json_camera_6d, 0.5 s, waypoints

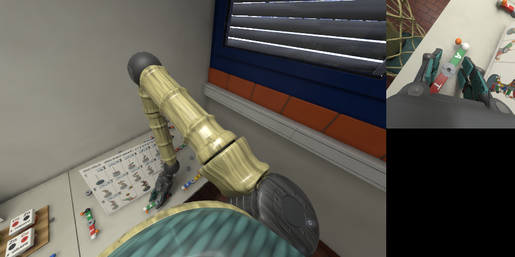R -207 414 736, -39 91 15, -79 -42 44, 47. Base. Head -42 43. Camera 840, 0 -73 -68
{"arm": {"position": [-0.207, 0.414, 0.736], "rotation": [-0.465, -0.057, -0.884, -0.793, -0.417, 0.444], "gripper": 0.047}, "base": [0.000, 0.000, 0.000], "head": [-0.733, 0.750]}

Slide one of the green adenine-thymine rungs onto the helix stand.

{"arm": {"position": [-0.208, 0.416, 0.738], "rotation": [-0.465, -0.056, -0.884, -0.793, -0.418, 0.444], "gripper": 0.007}, "base": [0.000, 0.000, 0.000], "head": [-0.732, 0.750]}
